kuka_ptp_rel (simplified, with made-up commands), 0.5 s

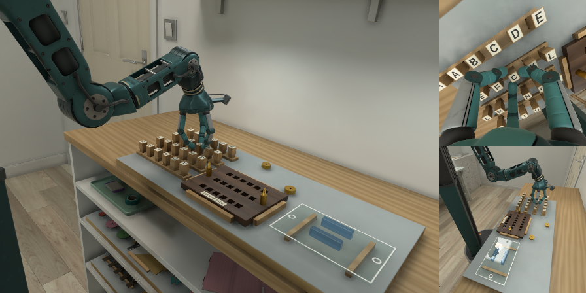R joints 36 19 94 11 -79 148, 448 -276 61, -10 -14 -98, -99 12 9, 24, tips 0 -20 153, 18 10 152, -18 10 152. Torso joints 752. Base. Camera -396 -437 402, 92 11 -37, 14 -99 6

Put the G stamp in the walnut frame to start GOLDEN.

PTP_REL {A1 0.01, A2 0.03, A3 -0.06, A4 0.01, A5 0.02, A6 -0.01}
GRIP(3.8)
SET_thumb({thumb_x 0.0, thumb_y 7.1, thumb_z -2.3})
SET_index({index_x -8.0, index_y -4.6, index_z -3.4})
SET_middle({middle_x 7.8, middle_y -4.5, middle_z -3.3})
